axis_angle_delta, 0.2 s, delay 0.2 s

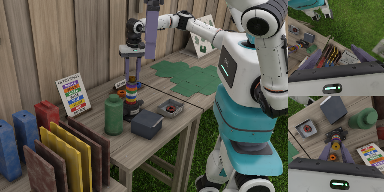R 500 -293 213, 0 0 -100, 95 31 0, 41. L 448 240 573, 0 0 -100, 0 100 0, 128. Base. Camera 477 962 822, -3 -87 -49, -100 0 6

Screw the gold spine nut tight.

right position: 0.0 0.0 0.0; rotation: -0.01 0.00 1.00 54.5
left position: 0.0 0.0 0.0
